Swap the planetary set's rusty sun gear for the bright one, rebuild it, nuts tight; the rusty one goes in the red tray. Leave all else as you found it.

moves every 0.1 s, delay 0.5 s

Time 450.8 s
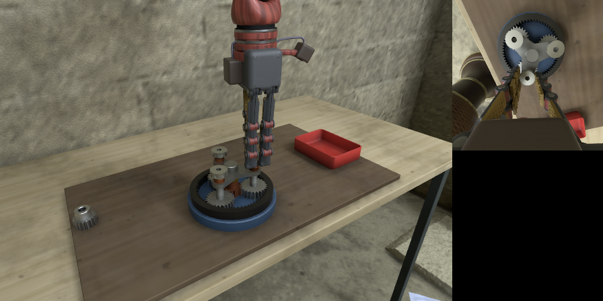C528 R514564365500600500453500589027e560410323

R501498501501440500500
R502498501501444500510
R502498501501464500500
R502498501500489500500
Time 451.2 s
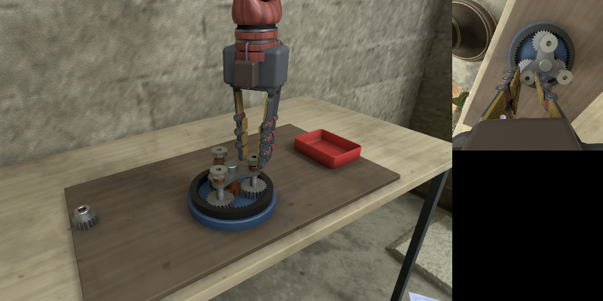C528 R514564365500600500401500515027e560410323

R502498501500521500500
R501498501500545500500
R501499499500558500500
R500499499500560500500
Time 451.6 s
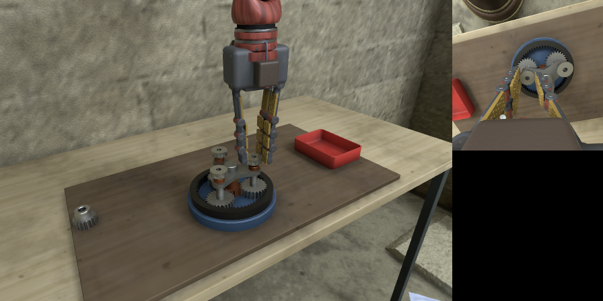C528 R514564365500600500415500447027e560410323

R501499499500559500500
R501498499500559500500
R501498499500560500500
R501499499500560501500
